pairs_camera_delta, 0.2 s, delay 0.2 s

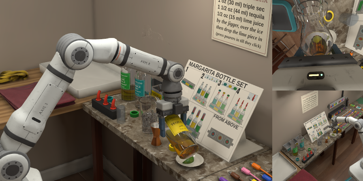R 135 148 1575, 4 96 27, 88 -16 44, 77. Base. Camera 865, 0 -92 -38

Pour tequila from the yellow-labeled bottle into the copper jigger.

position x=+1 y=+40 z=+0 rotation rx=-10.2 ry=+10.1 rz=-2.4 grip=-10
